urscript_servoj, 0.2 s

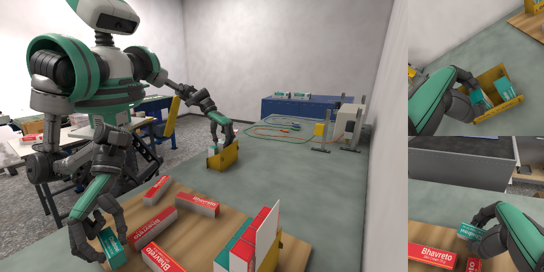R joints -13 13 19 131 -21 -102 113, 330 -464 63, 51 -16 -84, -50 -85 -14, 25, tips 15 28 124, 24 67 125, 6 68 125, -10 41 57, -21 41 52. L joints 45 45 -62 121 30 -63 53, 449 38 80, 6 -18 -98, -93 34 -12, 24, tips 16 -27 124, 24 -67 125, 6 -66 124, -10 -43 56, -22 -42 51. Torso joints 333. Base. Camera 590 -684 376, -27 90 -33, 96 27 -5
servoj([-0.2347, 0.2219, 0.3266, 2.2850, -0.3632, -1.7734, 1.9795]) # right
rq_move(189) # right
set_thumb([0.015, 0.028, 0.124]) # right
set_index([0.024, 0.067, 0.125]) # right
set_middle([0.006, 0.068, 0.125]) # right
set_ring([-0.010, 0.041, 0.057]) # right
set_little([-0.021, 0.041, 0.052]) # right
servoj([0.7791, 0.7793, -1.0829, 2.1036, 0.5276, -1.0934, 0.9188]) # left
rq_move(191) # left
set_thumb([0.016, -0.027, 0.124]) # left
set_index([0.024, -0.067, 0.125]) # left
set_middle([0.006, -0.066, 0.124]) # left
set_ring([-0.010, -0.043, 0.056]) # left
set_little([-0.022, -0.042, 0.051]) # left
set_torso([0.333])
set_base([0.000, 0.000, 0.0000])

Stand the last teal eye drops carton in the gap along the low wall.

servoj([-0.1955, 0.2486, 0.2186, 2.3398, -0.4515, -1.7662, 2.0368]) # right
rq_move(229) # right
set_thumb([0.016, 0.035, 0.123]) # right
set_index([0.023, 0.063, 0.124]) # right
set_middle([0.006, 0.063, 0.124]) # right
set_ring([-0.010, 0.042, 0.056]) # right
set_little([-0.021, 0.042, 0.052]) # right
servoj([0.7782, 0.7789, -1.0838, 2.0983, 0.5270, -1.0887, 0.9171]) # left
rq_move(228) # left
set_thumb([0.016, -0.028, 0.124]) # left
set_index([0.023, -0.067, 0.125]) # left
set_little([-0.021, -0.042, 0.051]) # left
set_base([0.000, 0.000, -0.0001])
